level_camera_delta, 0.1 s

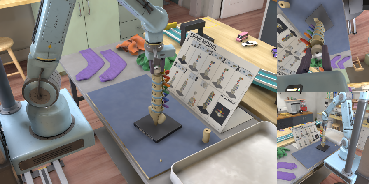R 46 561 935, -1 100 0, -96 -1 -27, 28. Base. Camera 871, -1 58 82, 100 2 0

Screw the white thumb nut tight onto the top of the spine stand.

R501501505500544500472
